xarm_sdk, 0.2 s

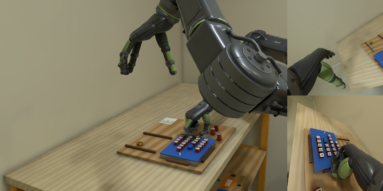R 420 -107 38, 3 13 -99, 72 69 11, 10, tips 17 30 106, 17 66 108, 7 44 74, -10 40 66, -21 39 60. L 443 253 369, 0 0 -100, -100 0 0, 96, tips 15 12 123, 21 -106 124, 4 -106 125, -13 -107 122, -28 -104 102. Base. Camera 147 936 515, 40 -87 -27, -91 -41 -5
right.set_servo_cartesian([420.3, -106.6, 38.3, 173.8, -4.0, 134.0])
right.set_gripper_position(90)
right.move_thumb(17.2, 29.7, 106.4)
right.move_index(17.3, 66.0, 108.0)
right.move_middle(6.6, 43.5, 73.6)
right.move_ring(-10.0, 40.1, 65.8)
right.move_little(-21.2, 39.2, 59.7)
left.set_servo_cartesian([442.9, 253.0, 369.0, 179.8, 0.1, -90.0])
left.set_gripper_position(850)
left.move_thumb(15.0, 12.0, 123.1)
left.move_index(21.1, -105.7, 124.2)
left.move_middle(4.0, -106.2, 125.3)
left.move_ring(-12.6, -106.9, 121.5)
left.move_little(-28.2, -104.4, 102.2)
base.move(0.0, 0.0, 0.0)

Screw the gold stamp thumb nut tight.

right.set_servo_cartesian([420.1, -106.0, 37.4, 175.2, -5.5, 121.2])
right.set_gripper_position(85)
right.move_thumb(17.1, 29.2, 106.2)
right.move_index(17.8, 61.5, 106.5)
right.move_middle(6.6, 43.6, 73.3)
right.move_ring(-10.3, 40.2, 65.7)
right.move_little(-20.9, 39.3, 59.1)
left.set_servo_cartesian([442.4, 253.1, 369.3, 179.9, 0.0, -90.0])
base.move(0.0, -0.1, 0.0)
